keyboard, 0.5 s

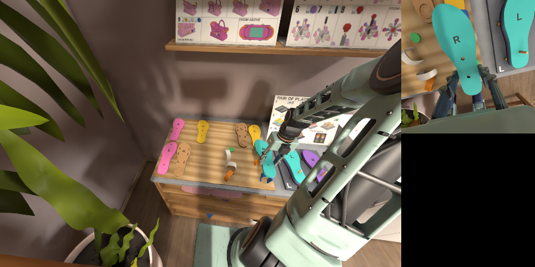R 342 589 379, -1 100 0, 99 1 -12, 55. Base. Camera 715, 0 72 70, 100 0 0

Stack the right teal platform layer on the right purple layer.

> d118 f2 s9 x9
